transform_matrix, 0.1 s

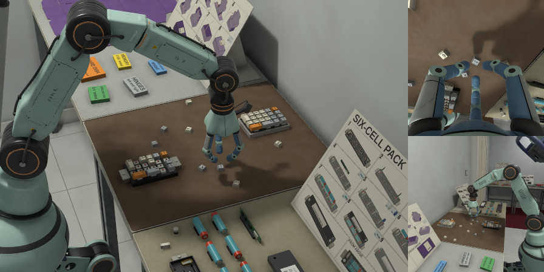R 463 -117 51, 0 -1 -100, -21 -98 1, 28, tips 0 -22 146, 19 11 146, -19 11 146. Base. Camera -119 -1418 1199, 30 74 -61, 93 -37 1
matrix: 0.978 -0.208 0.004 0.463 -0.208 -0.978 -0.007 -0.117 0.005 0.006 -1.000 0.051; gripper: 0.028; thumb: 0.000 -0.022 0.146; index: 0.019 0.011 0.146; middle: -0.019 0.011 0.146
base: 0.000 0.000 0.000

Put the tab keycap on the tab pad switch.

matrix: 0.978 -0.208 0.005 0.463 -0.207 -0.978 -0.007 -0.117 0.006 0.006 -1.000 0.048; index: 0.019 0.011 0.147; middle: -0.019 0.011 0.147
